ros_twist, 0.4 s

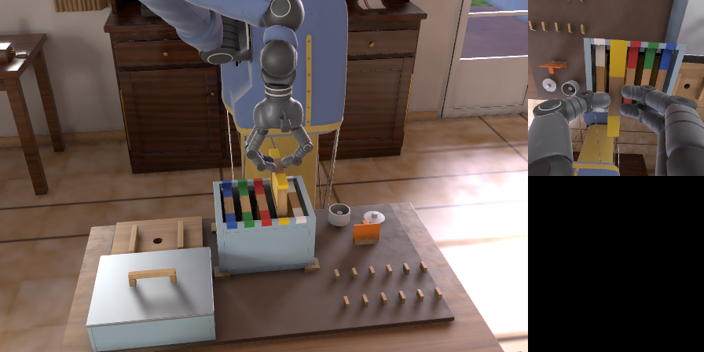R 736 -131 252, 0 0 -100, 1 -100 0, 15, tips 0 -20 159, 15 17 160, -15 17 160. Base. Camera 1803 -281 893, -84 9 -53, 11 99 -1

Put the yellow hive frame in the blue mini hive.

twist: {linear: {x: 0.000, y: 0.001, z: -0.156}, angular: {x: -0.01, y: 0.07, z: 0.01}}
gripper: {position: 0.000}
thumb: {thumb_x: 0.000, thumb_y: 0.000, thumb_z: 0.000}
index: {index_x: 0.000, index_y: 0.000, index_z: 0.000}
middle: {middle_x: 0.000, middle_y: 0.000, middle_z: 0.000}
cmd_vel: {linear: {x: 0.000, y: 0.000}, angular: {z: 0.000}}
